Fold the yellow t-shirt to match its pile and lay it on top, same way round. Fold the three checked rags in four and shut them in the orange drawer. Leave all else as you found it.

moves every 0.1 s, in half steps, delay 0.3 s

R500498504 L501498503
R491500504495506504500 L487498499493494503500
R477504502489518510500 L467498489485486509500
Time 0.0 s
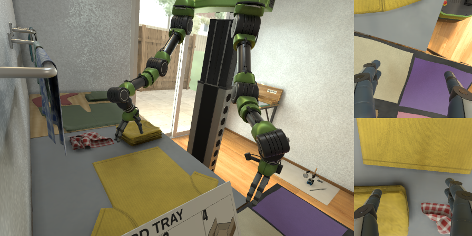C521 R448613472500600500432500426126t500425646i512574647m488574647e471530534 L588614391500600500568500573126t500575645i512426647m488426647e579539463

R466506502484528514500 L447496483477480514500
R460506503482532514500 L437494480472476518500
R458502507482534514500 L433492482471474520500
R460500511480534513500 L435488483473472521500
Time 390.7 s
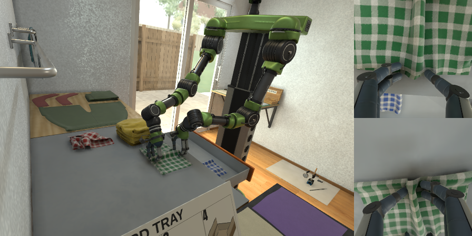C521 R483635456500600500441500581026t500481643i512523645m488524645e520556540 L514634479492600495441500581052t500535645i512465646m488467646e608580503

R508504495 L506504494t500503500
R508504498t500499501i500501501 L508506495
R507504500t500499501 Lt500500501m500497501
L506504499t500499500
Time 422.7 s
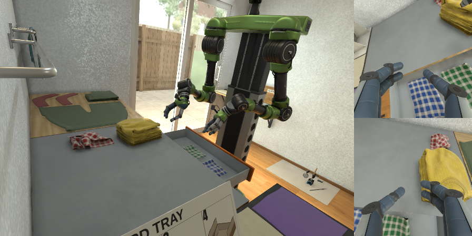C521 R496597509444571458427482566032t500475646i512524647m488524647e566581606 L551601481439564453478543588040t500529645i512472646m488472647e663575530

R483488489503488514500 L510482402469522485500
R483486489503486514500 L512482401469522485500
R485488490503486514500 L511482403470522484500
R484488488504486512500 L511482403470522484500
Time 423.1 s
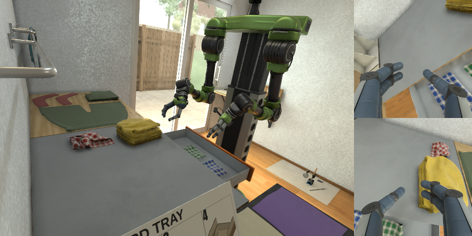C521 R493595506442568455424475560032t500475646i512524647m488524647e564582604 L553598465438561451494559581040t500529645i512472646m488472647e650579530

R484488488504488512500 L511482403469522485500
R484488488504488512500 L511482403469522485500
R485488490503488514500 L512482401467522484500
R485488490503486514500 L513480404468522483500
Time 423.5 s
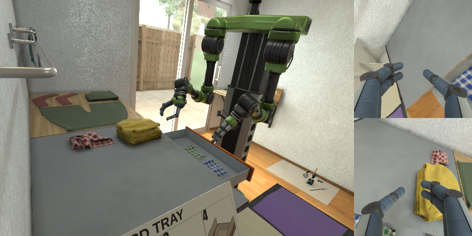C521 R490593504441565452422468553032t500475646i512524647m488524647e561582601 L554595448436558449510572569040t500529645i512472646m488472647e639581524

R485486490503486514500 L513480404469522485500
R483486489503488514500 L513480404469524485500
R483488489504488512500 L511482403469524485500
R485488490504488512500 L511482408472522485500
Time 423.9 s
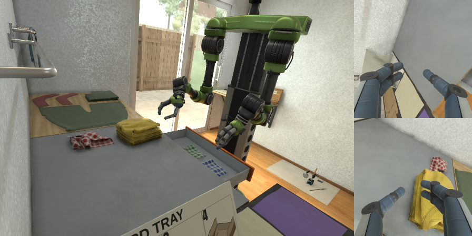C521 R487591502440561449421461547032t500475646i512524647m488524647e559583598 L556592431434554448525581552040t500529645i512472646m488472647e632583515

R490490494504492509500 L508488434479514489500
hold
hold
R501498503
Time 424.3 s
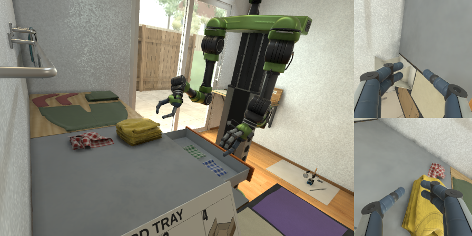C521 R484589500439558446421454540032t500475646i512524647m488524647e557583596 L557589415431551449538586534040t500529645i512472646m488472647e626582505

L502496504
hold
hold
hold
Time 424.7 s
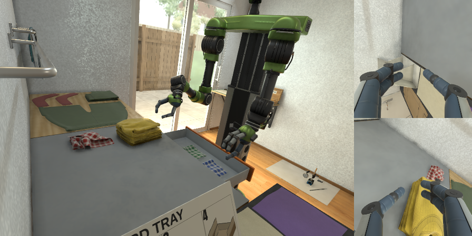C521 R484588500439557446421453539032t500475646i512524647m488524647e557583596 L558588412431550448540587530040t500529645i512472646m488472647e626582505

B501495499
B502488496
L498498503 B503478493
B504469491
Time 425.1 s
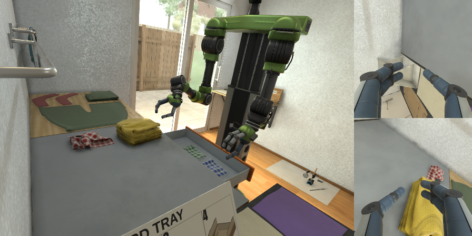C521 R483588500439557446421452539032t500475646i512524647m488524647e556583596 L558588413431550448540587530040t500529645i512472646m488472647e625582505

B505460489
B506453486
B507446484
B508441483
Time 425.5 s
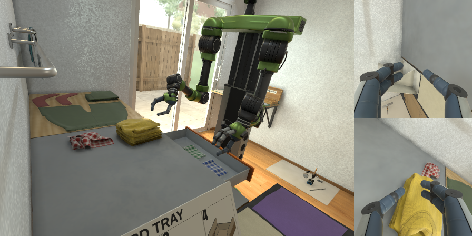C521 R472588511437557447422452541032t500475646i512524647m488524647e548583605 L544589422429550450541587529040t500529645i512472646m488472647e615582513

B508436481
B509433480
B509430479
B509429479
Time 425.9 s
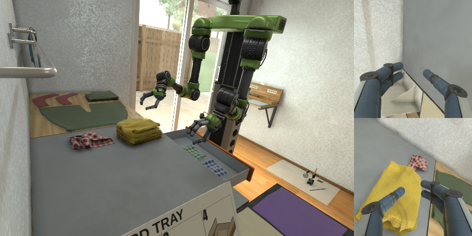C521 R451588534435557451424453545032t500475646i512524647m488524647e531583624 L518589441427550454542587527040t500529645i512472646m488472647e593582529

B509429479
B509430479
B508433480
B508437481
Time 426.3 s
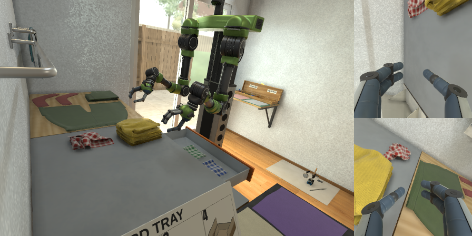C521 R426588564432557455427453550032t500475646i512524647m488524647e513583649 L488588468424550458544586524040t500529645i512472646m488472647e568582550

B507442483
B507447484
B506454486
B505462489
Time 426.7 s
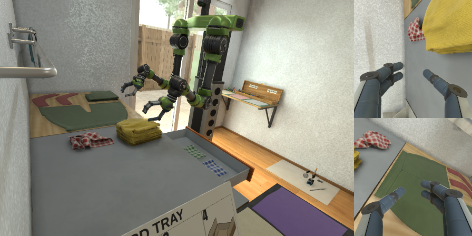C521 R406588593429557458430453554032t500475646i512524647m488524647e497583672 L462588493422550462545586522040t500529645i512472646m488472647e547582570

B504470492
B503479494
B502488496
B503497498
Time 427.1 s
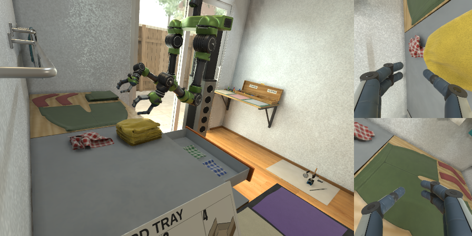C521 R394589611428557461432453556032t500475646i512524647m488524647e488583687 L447588509421550465546586520040t500529645i512472646m488472647e535582584

B509502497
B520504494
B532505491
B542506488
